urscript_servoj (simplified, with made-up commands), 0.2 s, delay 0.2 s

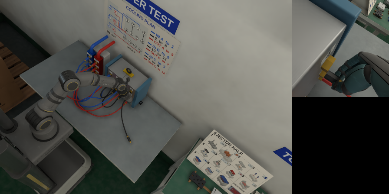R joints 4 43 -22 84 3 39 80, 564 -195 121, 28 33 -90, -4 -93 -36, 10, tips 9 28 105, 16 52 106, 3 50 106. Torso joints 576. Base. Camera -92 -570 1392, 50 19 -84, 61 -77 19
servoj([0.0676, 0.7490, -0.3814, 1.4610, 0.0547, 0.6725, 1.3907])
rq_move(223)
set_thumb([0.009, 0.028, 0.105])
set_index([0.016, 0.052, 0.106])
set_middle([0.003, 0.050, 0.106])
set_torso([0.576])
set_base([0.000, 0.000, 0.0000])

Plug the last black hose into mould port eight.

servoj([0.0659, 0.7181, -0.3813, 1.5136, 0.0552, 0.6346, 1.3795])
rq_move(255)
set_thumb([0.015, 0.051, 0.096])
set_index([0.016, 0.035, 0.100])
set_middle([0.004, 0.040, 0.102])
set_base([0.000, 0.000, 0.0002])
